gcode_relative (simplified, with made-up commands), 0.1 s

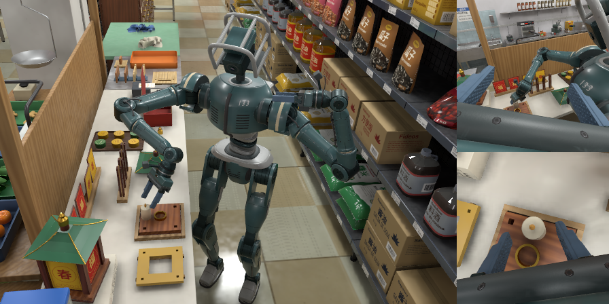R 499 -162 111, 51 -26 -82, -49 -87 -3, 66. L 236 233 548, 24 -97 -7, -93 -20 -32, 110. Base. Camera 1482 619 1154, -76 -35 -55, -43 90 4

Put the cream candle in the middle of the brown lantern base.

T1 G91 G1 X-0.8 Y1.0 Z0.3 A-1.6 B-1.7 C0.7 S66.3
